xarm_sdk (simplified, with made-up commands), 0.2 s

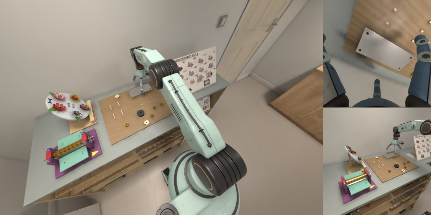R 688 -4 78, 0 0 -100, -3 100 0, 142, tips 0 -110 128, 81 47 141, -80 47 141. Base. Camera 34 176 690, 50 -27 -82, -47 -88 0
arm.set_servo_cartesian([687.8, -3.6, 77.6, -179.9, 0.0, -178.4])
arm.set_gripper_position(850)
arm.move_thumb(0.0, -109.8, 128.2)
arm.move_index(81.2, 46.6, 140.9)
arm.move_middle(-80.1, 46.6, 141.1)
base.move(0.0, 0.0, 0.0)

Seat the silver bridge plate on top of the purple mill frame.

arm.set_servo_cartesian([688.2, -3.4, 69.8, -179.9, 0.2, -178.4])
arm.move_thumb(0.0, -109.6, 128.2)
arm.move_index(81.5, 46.7, 140.7)
arm.move_middle(-79.5, 46.5, 141.4)
base.move(0.0, 0.1, 0.0)
